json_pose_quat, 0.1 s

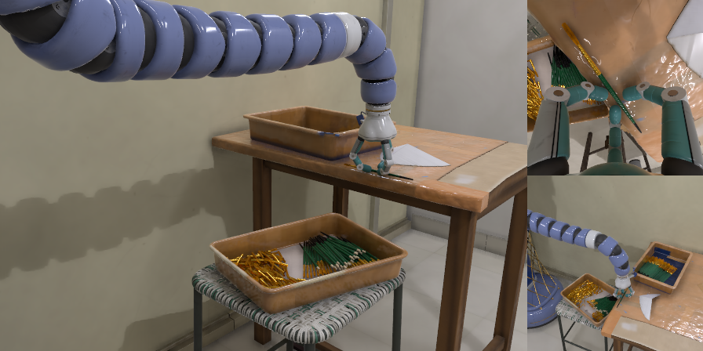R 966 -160 752, 8 0 -100, 50 -86 4, 24, tips 0 -20 133, 17 10 133, -17 10 133. Camera -121 -813 1124, 69 66 -29, 69 -72 0
{"arm": {"position": [0.966, -0.160, 0.752], "rotation": [0.010, 0.964, 0.261, 0.036], "gripper": 0.024, "thumb": [0.000, -0.020, 0.133], "index": [0.017, 0.010, 0.133], "middle": [-0.017, 0.010, 0.133]}}

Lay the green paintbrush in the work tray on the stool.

{"arm": {"position": [0.966, -0.161, 0.746], "gripper": 0.025, "thumb": [0.000, -0.021, 0.132]}}
